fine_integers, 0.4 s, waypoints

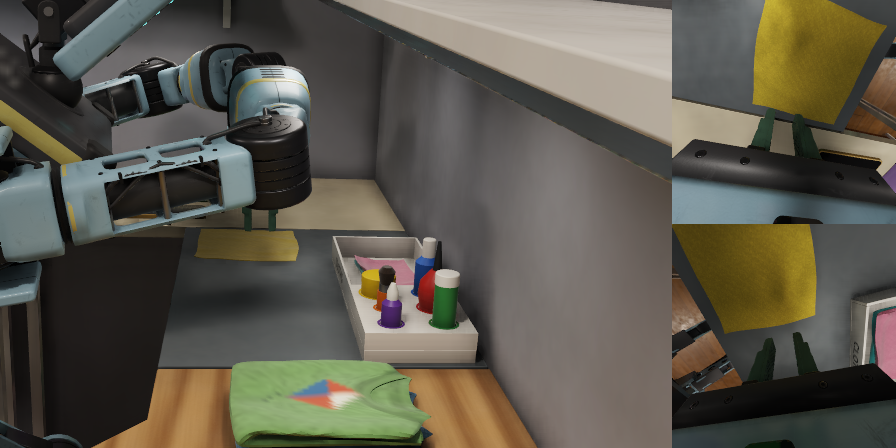R 466 92 846, 2 -1 -100, 99 -16 2, 26. L 491 242 851, 4 0 -100, -99 15 -4, 26. Base. Camera 241 -1248 1239, 24 93 -28, 97 -24 5
46562,9162,84564,23695,20244,128,2612,49127,24210,85126,-20301,23641,-422,2556,0,0,0

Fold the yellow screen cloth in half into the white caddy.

45102,11449,83253,23861,20389,-131,2612,47654,26682,83890,-20378,23872,32,2556,-20,4,2
